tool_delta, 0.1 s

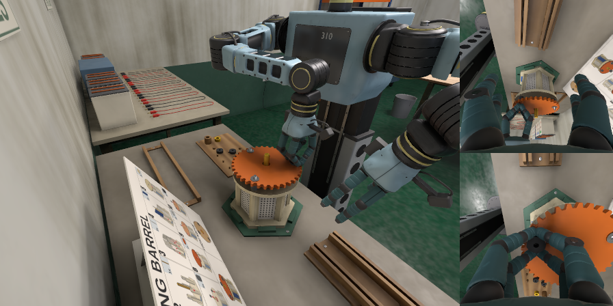R 172 355 523, -1 100 0, -87 0 -50, 0, tips 19 -6 129, 19 6 128, -19 6 129, -19 -5 129. L 243 323 350, -27 91 32, -76 0 -65, 112, tips 19 66 131, 19 -66 131, -19 -66 131, -19 66 131. Base. Camera 538, 0 54 84, 100 1 0

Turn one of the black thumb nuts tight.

R500501499500501573500t499513494i500483491m500481489r500518490 L500500500t500499500i500500500m500500500r500500500 B500500500
